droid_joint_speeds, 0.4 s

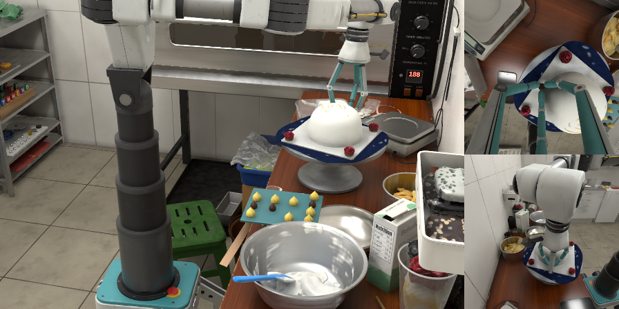R joints 86 0 -99 53 -90 89 -16, 577 90 960, -5 -13 -99, -35 -92 14, 12, tips 0 -12 199, 11 7 199, -12 7 199. Torso joints 451. Base. Camera 474 -1476 1628, -12 88 -46, 99 13 -1

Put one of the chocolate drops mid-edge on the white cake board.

[-0.01, 0.00, -0.01, -0.01, -0.01, -0.01, -0.01, 1.00, 0.000, 0.000, 0.000, 0.000, 0.000, 0.000, 0.000, 0.000, 0.000, 0.000, 0.000, 0.000, 0.000]
